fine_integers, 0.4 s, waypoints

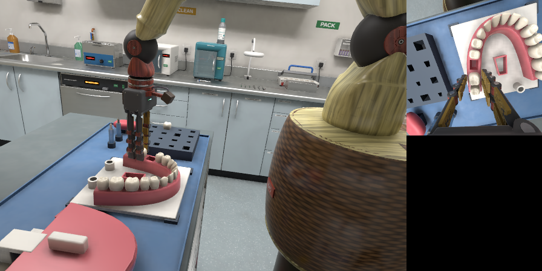R 560 -98 73, 0 0 -100, 30 95 0, 38. Base. Camera 415 565 404, -4 -92 -38, -100 0 10
55994,-9760,7305,-4783,-31024,37,3849,0,0,0

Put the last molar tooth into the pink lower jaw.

56003,-10032,9666,-4917,-30984,36,3849,-4,2,2
